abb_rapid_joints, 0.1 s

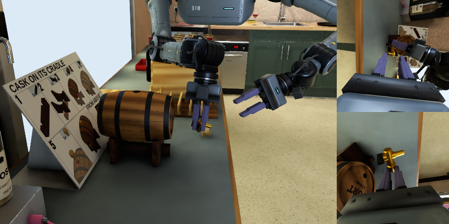R joints 40 -11 -31 63 -9 -90 41, 633 26 102, 31 -6 -95, -1 100 -6, 13. L joints 52 56 -76 97 -18 14 -48, 567 139 147, 42 -81 -41, -6 -47 88, 33. Torso joints 491. Base. Camera 1455 124 464, -91 -21 -36, -22 97 0
T_ROB_R: MoveAbsJ [40.4,-11.0,-31.2,63.5,-9.4,-90.0,40.7], vmax, fine, tool0;
T_ROB_R: g_MoveTo 12.7;
T_ROB_L: MoveAbsJ [52.1,56.5,-75.9,96.7,-17.5,14.3,-47.9], vmax, fine, tool0;
T_ROB_L: g_MoveTo 32.9;
Set_torso [491.1];
Set_base [0.0,0.0,0.0];

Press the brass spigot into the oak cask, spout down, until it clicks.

T_ROB_R: MoveAbsJ [39.9,-10.1,-33.3,69.6,-5.1,-92.9,46.2], vmax, fine, tool0;
T_ROB_R: g_MoveTo 0.0;
T_ROB_L: MoveAbsJ [48.1,57.8,-74.7,100.7,-11.4,8.8,-47.1], vmax, fine, tool0;
